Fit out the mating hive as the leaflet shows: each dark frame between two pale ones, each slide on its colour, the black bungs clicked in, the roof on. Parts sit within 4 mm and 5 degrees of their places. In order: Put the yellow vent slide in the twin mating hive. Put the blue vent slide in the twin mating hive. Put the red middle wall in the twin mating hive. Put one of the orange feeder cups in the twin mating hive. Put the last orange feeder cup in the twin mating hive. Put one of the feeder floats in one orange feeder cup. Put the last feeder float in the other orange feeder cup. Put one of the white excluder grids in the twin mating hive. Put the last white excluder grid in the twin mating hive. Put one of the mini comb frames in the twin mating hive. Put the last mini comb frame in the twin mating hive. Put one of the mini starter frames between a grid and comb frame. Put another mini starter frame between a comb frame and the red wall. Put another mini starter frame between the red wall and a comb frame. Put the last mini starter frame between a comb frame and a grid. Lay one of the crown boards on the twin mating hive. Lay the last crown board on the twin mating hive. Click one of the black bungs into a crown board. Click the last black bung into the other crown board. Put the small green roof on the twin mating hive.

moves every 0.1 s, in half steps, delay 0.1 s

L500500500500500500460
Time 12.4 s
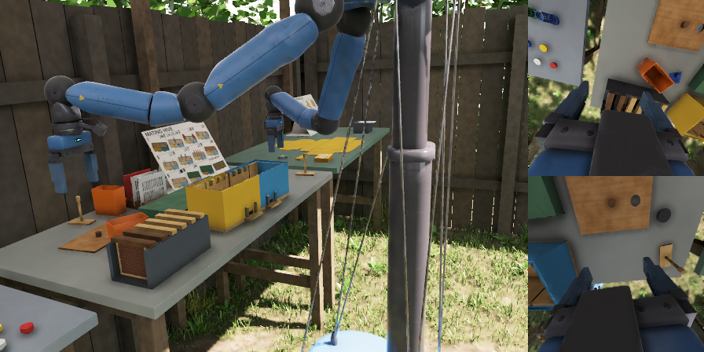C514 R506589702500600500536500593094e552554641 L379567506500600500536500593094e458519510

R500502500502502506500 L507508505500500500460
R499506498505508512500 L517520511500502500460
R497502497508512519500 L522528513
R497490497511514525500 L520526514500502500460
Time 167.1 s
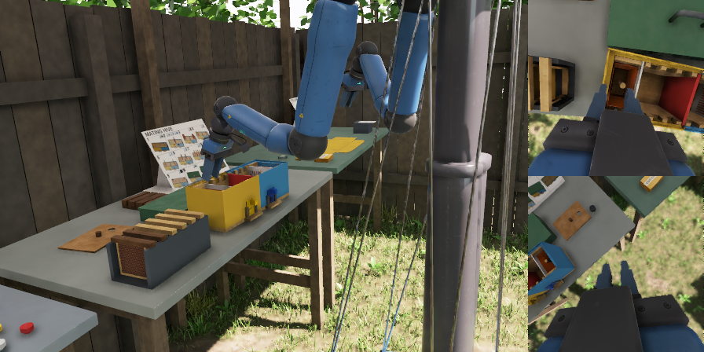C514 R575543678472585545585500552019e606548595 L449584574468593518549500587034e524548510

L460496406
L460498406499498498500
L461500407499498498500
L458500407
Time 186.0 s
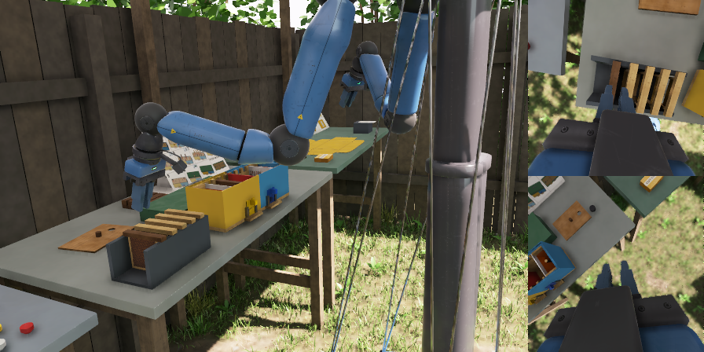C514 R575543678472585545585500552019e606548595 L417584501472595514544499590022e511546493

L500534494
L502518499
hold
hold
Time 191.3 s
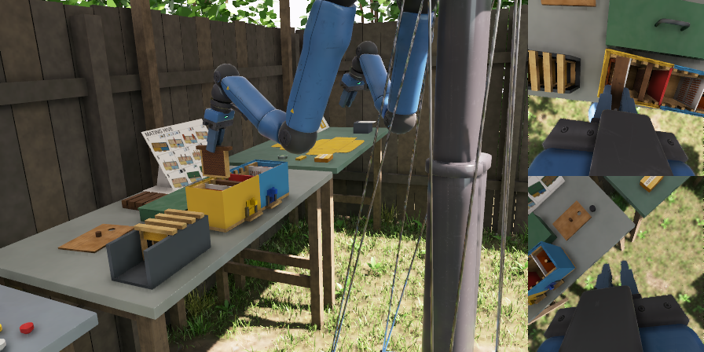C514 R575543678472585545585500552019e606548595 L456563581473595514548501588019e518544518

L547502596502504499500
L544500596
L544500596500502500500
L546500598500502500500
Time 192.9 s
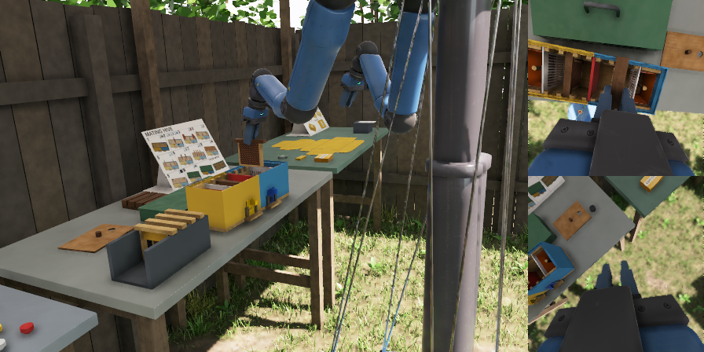C514 R575543678472585545585500552019e606548595 L481568632473595515551500586019e522529549

hold
hold
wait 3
L501512502500502500500
L500526503
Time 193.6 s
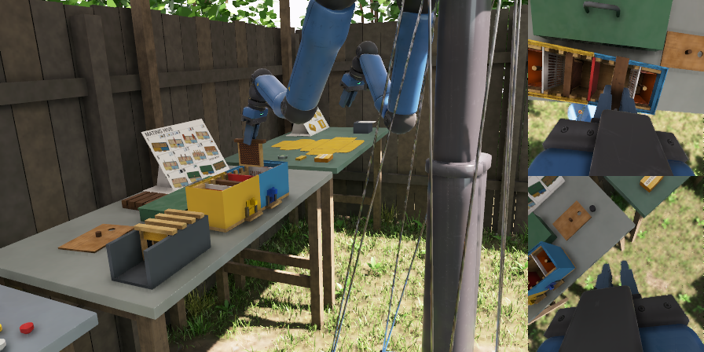C514 R575543678472585545585500552019e606548595 L481568632473595516551500586019e522529549

L498542501
L499554498
L500560497500500500500
L502560499499500498500
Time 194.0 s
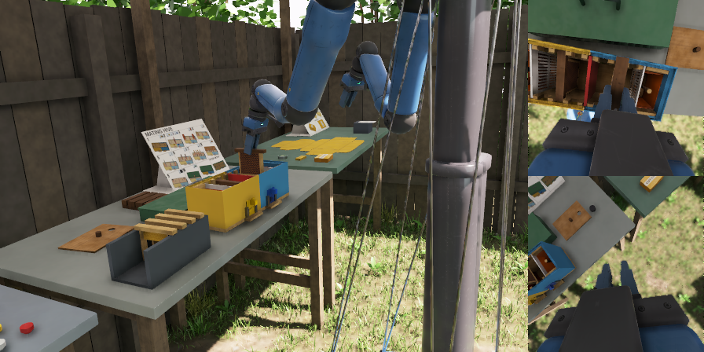C514 R575543678472585545585500552019e606548595 L481579632474595515551500586019e522530548

L503556500498500494500
L504548499498500494500
L502534499499500496500
L502524499
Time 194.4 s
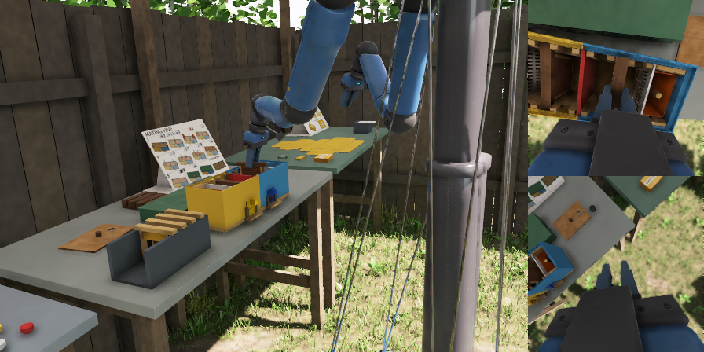C514 R575543678472585545585500552019e606548595 L481590632477596513551501586019e521530548

L500516500
L500512500
L496506501
L493506504
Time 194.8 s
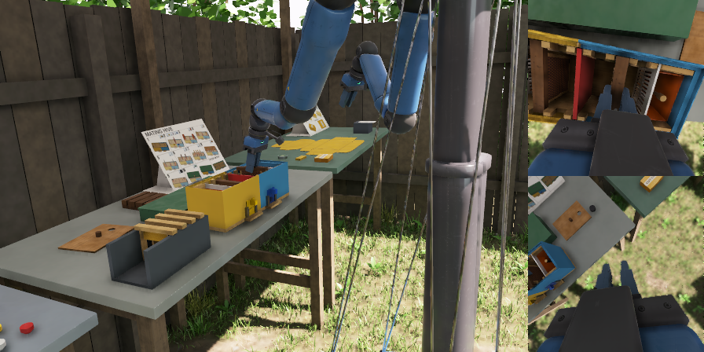C514 R575543678472585545585500552019e606548595 L481594632477596513551500586019e521529549

L494508502500500503500
L496510501502500506500
L498514501504500505500
L498516501504500505500
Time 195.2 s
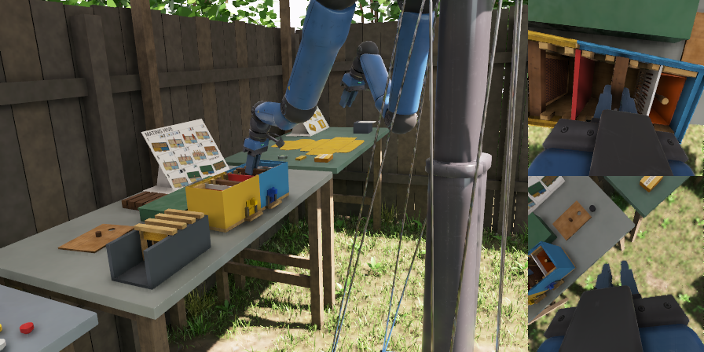C514 R576543678472585545585500552019e606548595 L481596632475596515551501586019e521529549

L500514500
L500508500
L500504500
hold
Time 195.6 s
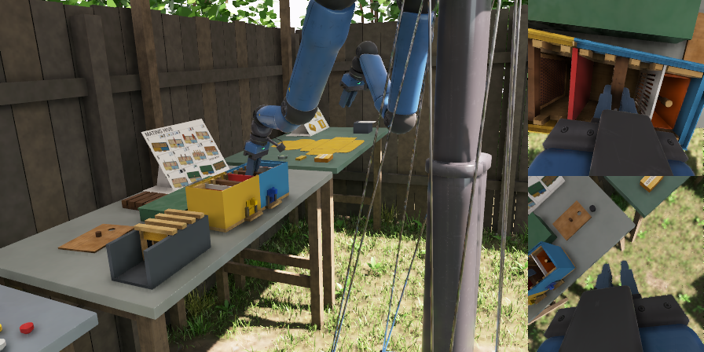C514 R575543678472585545585500552019e606548595 L480598632473595516551500586019e522530548

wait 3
L500502500500500500510
L500502500500500500507
hold
hold
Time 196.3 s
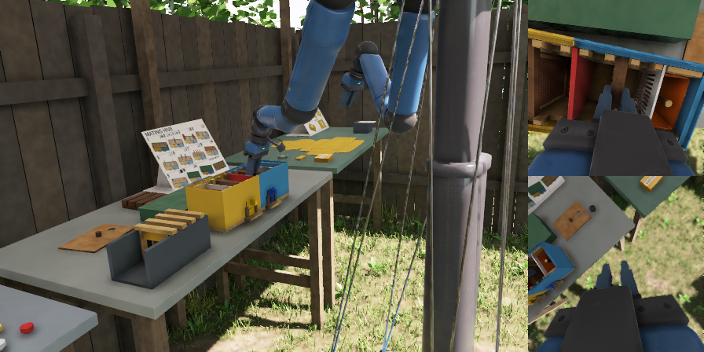C514 R575543678472585545585500552019e606548595 L480599632473595516551500586023e522530548

L500498500
hold
hold
hold
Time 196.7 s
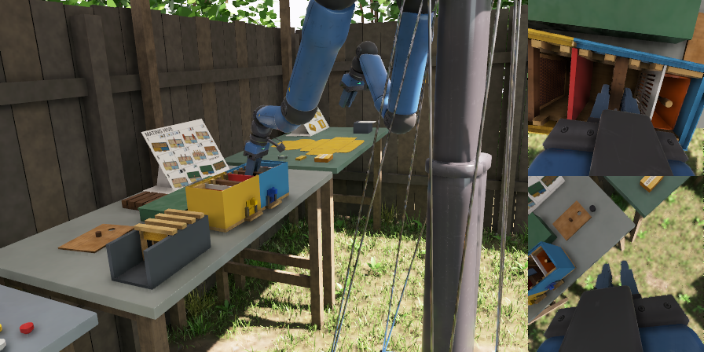C514 R575543678472585545585500552019e606548595 L480599632473595516551500586026e522530548

hold
hold
L500480500
L499458498
L498448494
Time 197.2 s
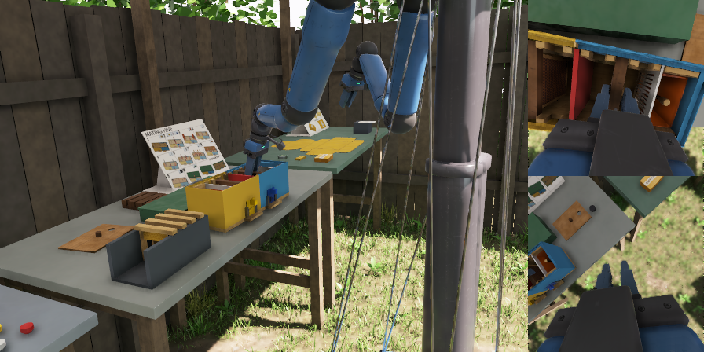C514 R575543678472585545585500552019e606548595 L480596632473595516551500586026e522530548

L496448485500498500508
L485460460
L470474434
L460486413500498500500
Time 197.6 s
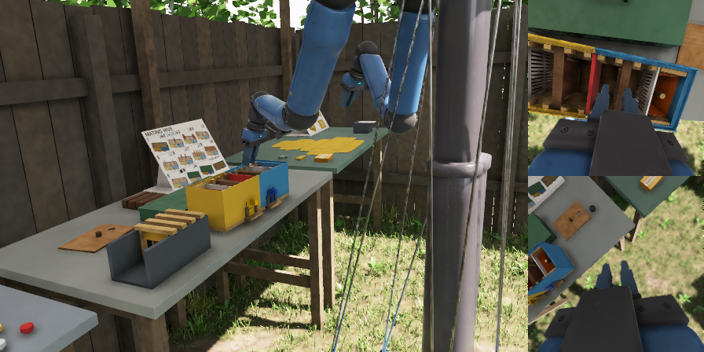C514 R576543678472585545585500552019e606548595 L478586626473595516551500586032e522533544

L456492404500496500500
L456494401
L456496401
L454498402498498501500
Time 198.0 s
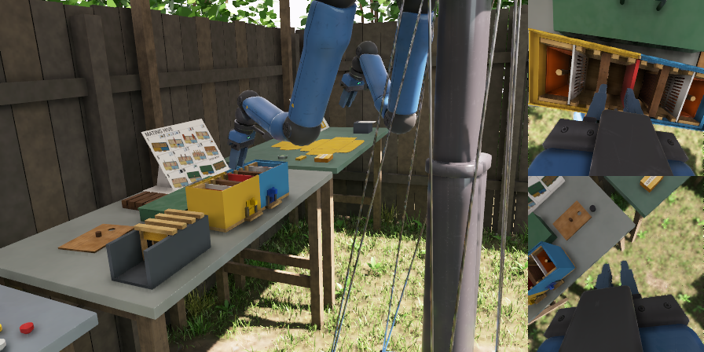C514 R575543678472585545585500552019e606548595 L468584605473595516549499587034e522541529

L454498402
L454498402500496500500
L454500402
L453500404
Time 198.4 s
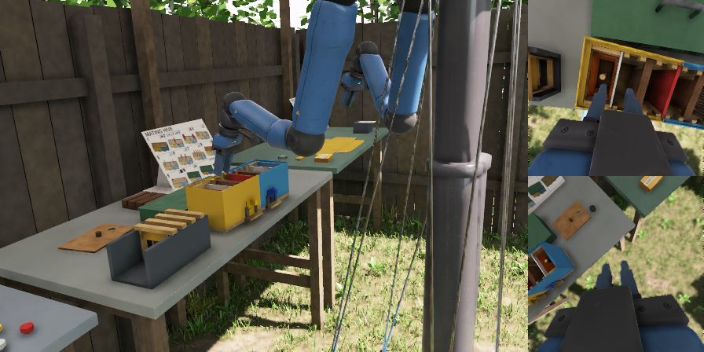C514 R575543678472585545585500552019e606548595 L457583584473595516548499588034e523546516

L453500404498498501500
L454502402
L454502402497498500500
L454502405
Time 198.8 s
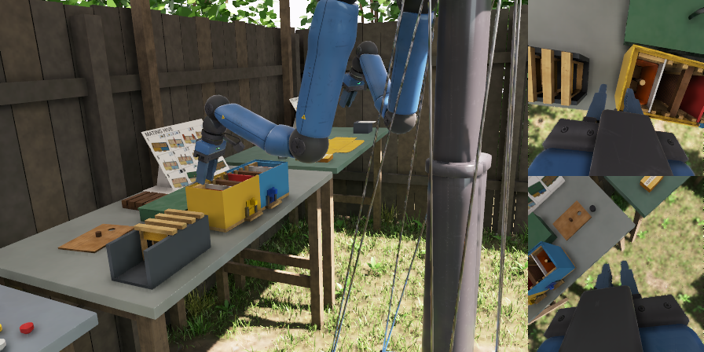C514 R575543678472585545585500552019e606548595 L447584562472595515547500588034e524548507

L454504405500498500500
L453504404500496500500
L453502401
L454504402498498501500
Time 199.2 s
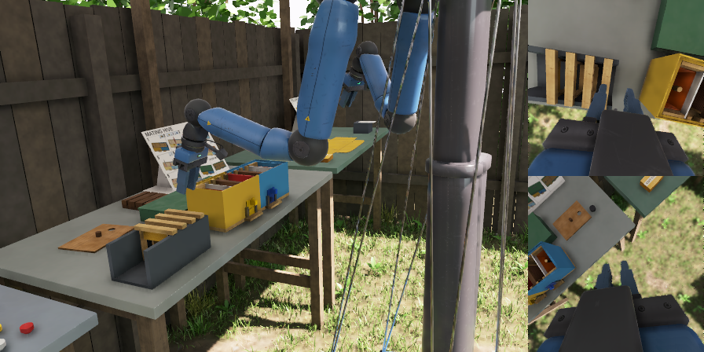C514 R575543678472585545585500552019e606548595 L436584542473595514545499589034e523548502

L453508404
L454512405500498500500
L457514408500496500500
L465518428498496501500
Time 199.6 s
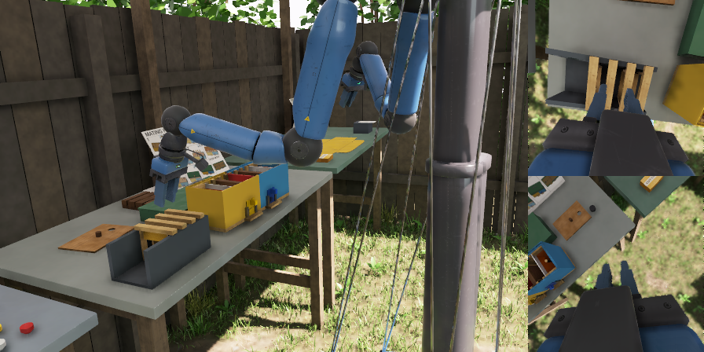C514 R575543678472585545585500552019e606548595 L426587520473595514544499590034e519548498

L477520451
L489514475
hold
hold
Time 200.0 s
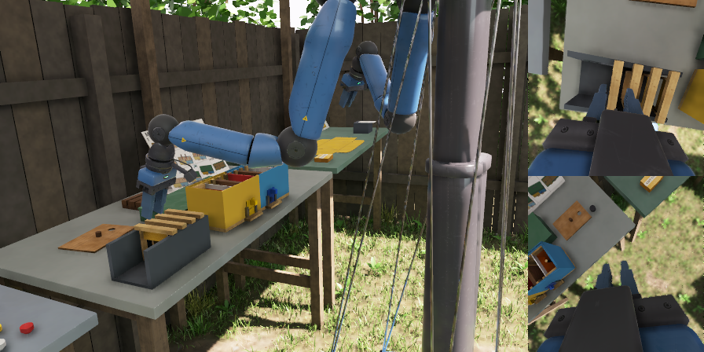C514 R575543678472585545585500552019e606548595 L421590511472595514543500590034e516547496

hold
hold
hold
hold
L502520499500498500500
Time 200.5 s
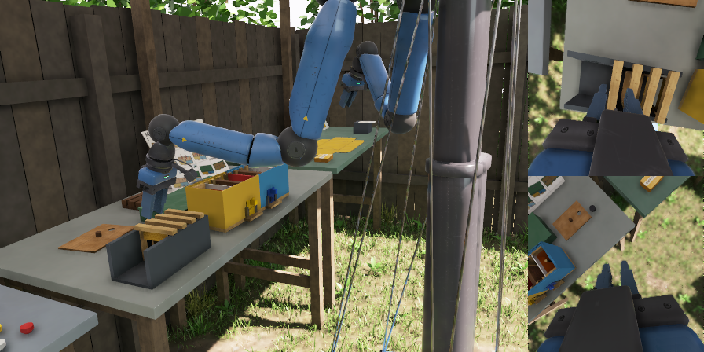C514 R575543678472585545585500552019e606548595 L421590511472595513543500590034e516547496

L503538497
L503544497500498500500
L502542499
L500534500
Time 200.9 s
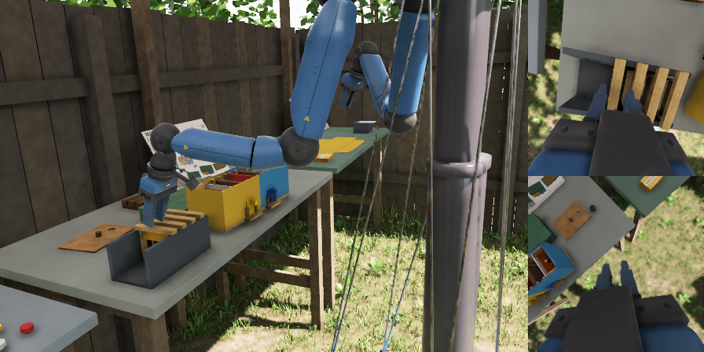C514 R575543678472585545585500552019e606548595 L421597511472595513542500591034e517547496

L500524500
hold
hold
hold
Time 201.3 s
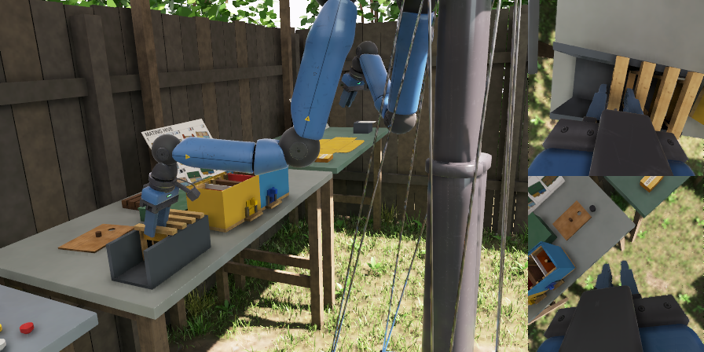C514 R575543678472585545585500552019e606548595 L421602511472595513542500591034e518548496

L500500500500500500466
hold
L500500500
hold
hold
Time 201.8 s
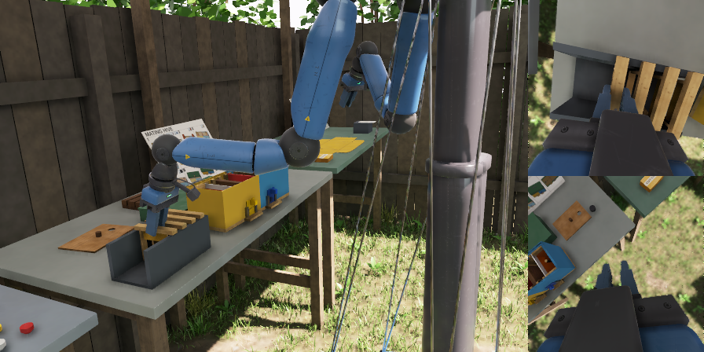C514 R575543678472585545585500552019e606548595 L421602511472595513542500591019e518547496

hold
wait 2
L500480500
L500460500
L500442500
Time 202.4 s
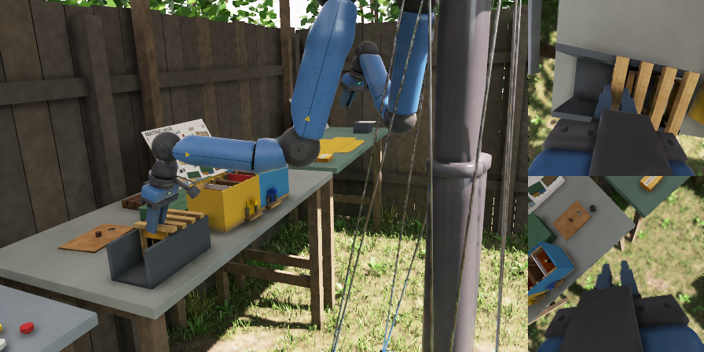C514 R575543678472585545585500552019e606548595 L421599511472595513542500591019e518548496

L500432500
L500428500
L501426502
L502422506
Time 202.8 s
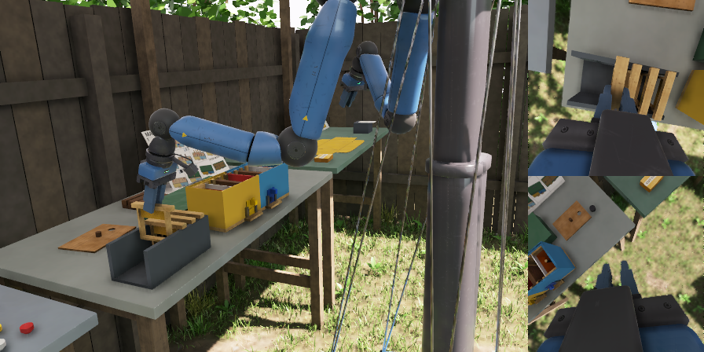C514 R575543678472585545585500552019e606548595 L422585511471595513542500591019e516547496

L506420513
L516426534
L524436556
L532454575
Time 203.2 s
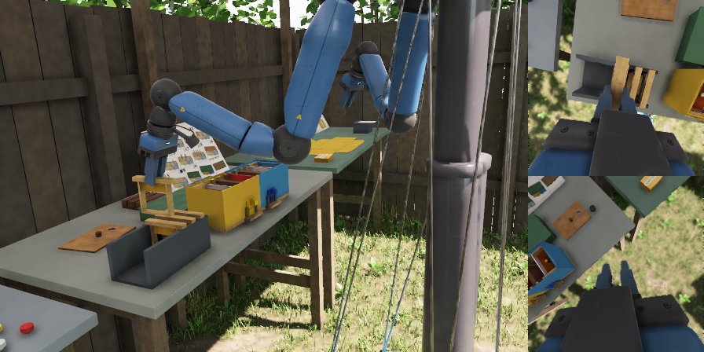C514 R575543678472585545585500552019e606548595 L424568516471595513542500591019e513546497

L537470587500502500500
L539482596502504499500
L539492596502506499500
L540498594
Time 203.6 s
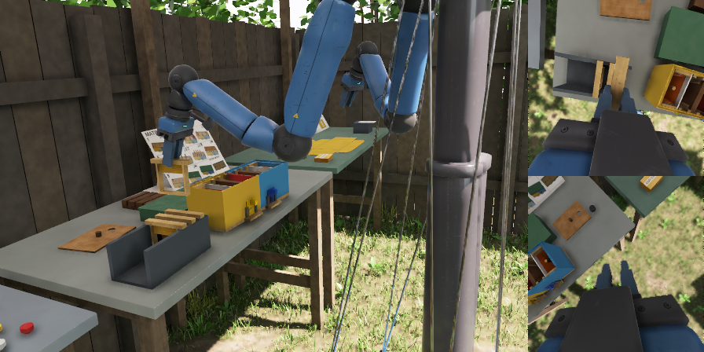C514 R575543678472585545585500552019e606548595 L432562536472595513543500590019e513546503

L540502594500504500500
L542502596500506500500
L540502594502506499500
L539502596502504499500
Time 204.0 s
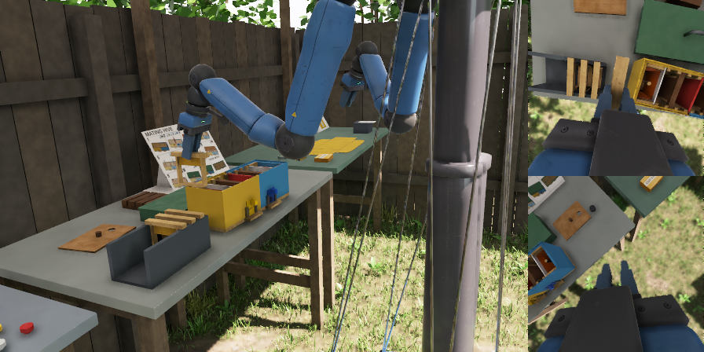C514 R575543678472585545585500552019e606548595 L442562557472595514547501588019e516546509

L539502596501504502500
L540502594501506502500
L540504594
L539504593502502499500
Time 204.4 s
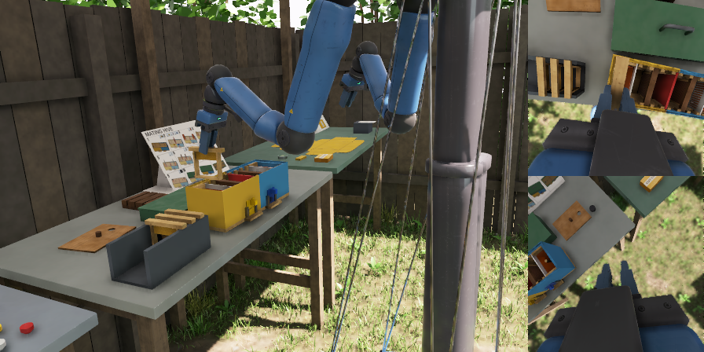C514 R575543678472585545585500552019e606548595 L451563577472595515550501587019e517544517

L537508584502502499500
L526518562
L515524537
L507516515
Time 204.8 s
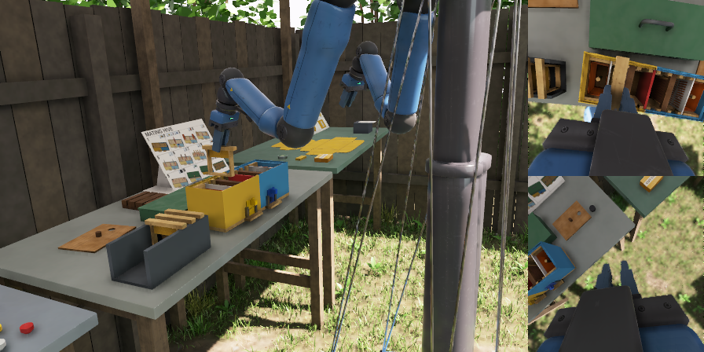C514 R575543678472585545585500552019e606548595 L458566594473595515550500586019e517542525

hold
hold
hold
hold
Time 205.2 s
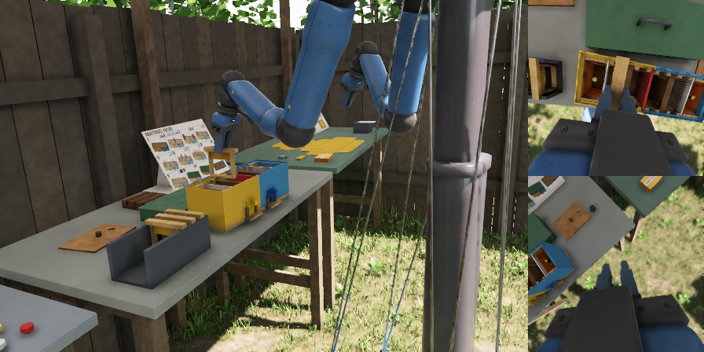C514 R575543678472585545585500552019e606548595 L458568595473595516550500586019e518542525

hold
hold
hold
hold
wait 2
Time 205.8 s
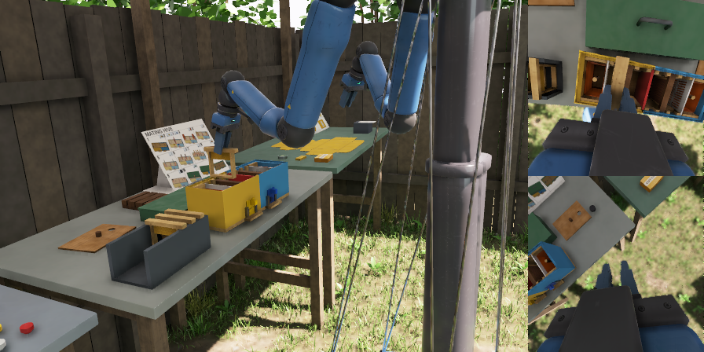C514 R575543678472585545585500552019e606548595 L458568595473595516550500586019e518542525

L501512502
L501528502
L503544500498502501500
L502554499
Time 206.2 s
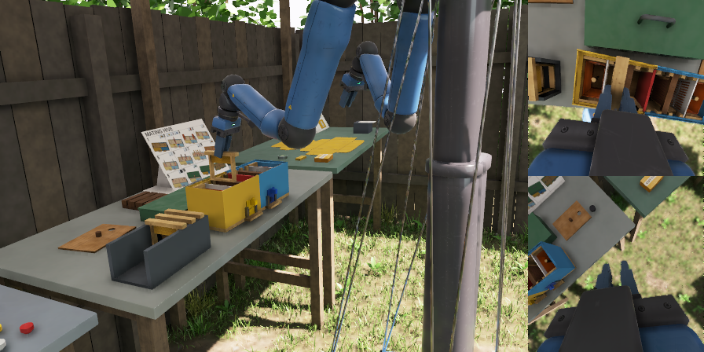C514 R575543678472585545585500552019e606548595 L459572595473595516550500586019e518542525

L502562499499500498500
L502562499499500496500
L502556499498500494500
L503548497498500494500
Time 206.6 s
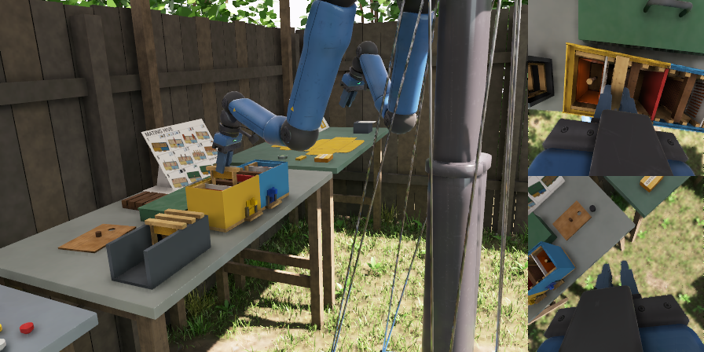C514 R575543678472585545585500552019e606548595 L459585595475596514551500586019e520543523

L502536499497500497500
L502524499499500498500
L500514500
L499510498
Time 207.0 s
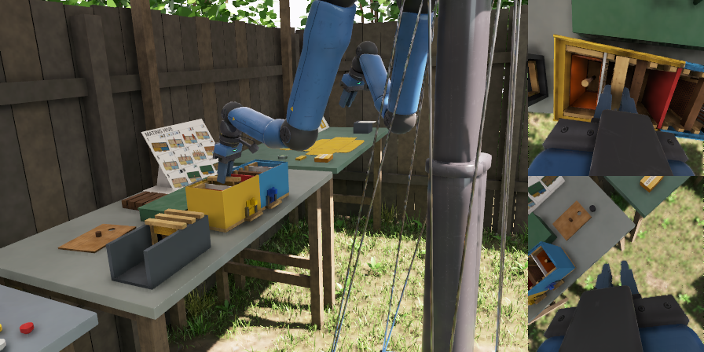C514 R575543678472585545585500552019e606548595 L459593594477596513551501586019e520543523

L496508501
L493506504
L493508504503500503500
L497512503502500506500
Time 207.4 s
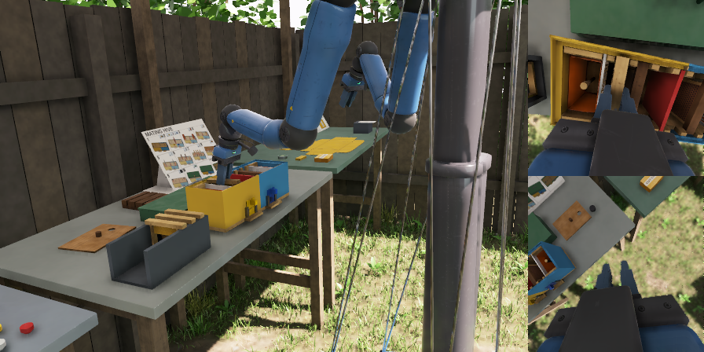C514 R576543678472585545585500552019e606548595 L458595595477597513551500586019e519543523

L498516501502500506500
L500514500504500505500
L500512500
L502510499
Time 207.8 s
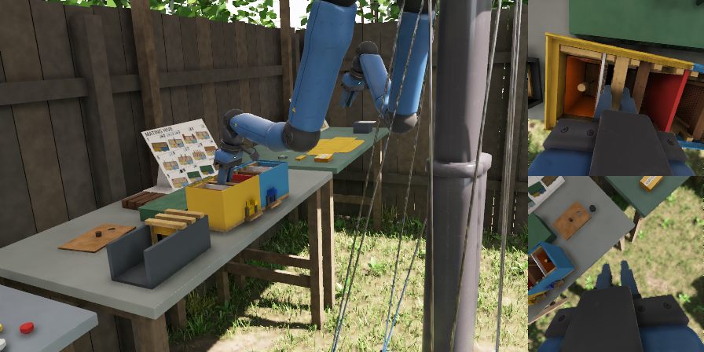C514 R575543678472585545585500552019e606548595 L458598595473595516551500586019e521544521

hold
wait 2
L500500500500500500510
L500500500500500500507
hold
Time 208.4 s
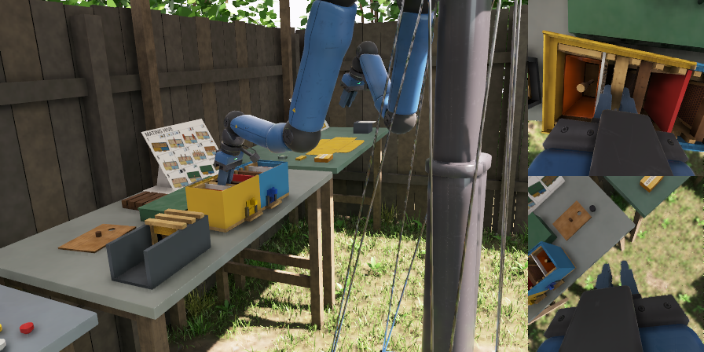C514 R575543678472585545585500552019e606548595 L458599595473595516551500586019e521544521

hold
hold
L500500500
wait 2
L500480500
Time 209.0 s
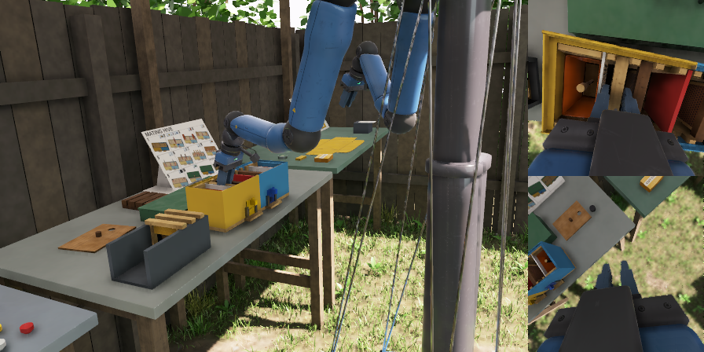C514 R575543678472585545585500552019e606548595 L458599595473595516551500586026e521544521

L500460500
L499450496
L497448490500498500508
L487456466
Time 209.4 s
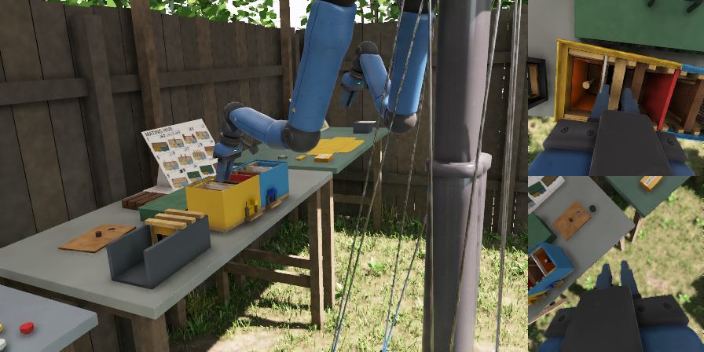C514 R575543678472585545585500552019e606548595 L458590594473595516551500586026e521544521

L475470440500498500500
L466484419499496498500
L461490407
L460494406498496501500
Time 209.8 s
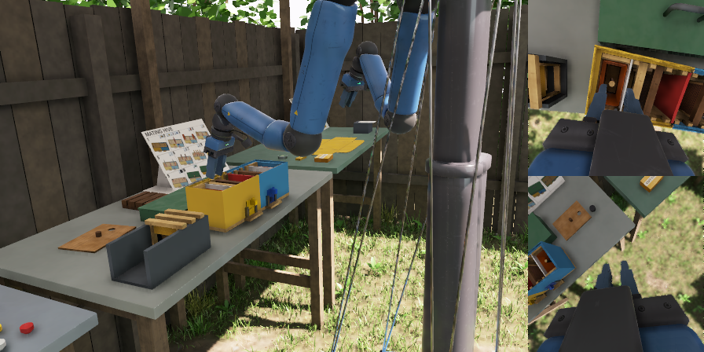C514 R575543678472585545585500552019e606548595 L452584580473595515549500587034e521546516

L461496404
L461498404500498500500
L461500404500496500500
L461502404
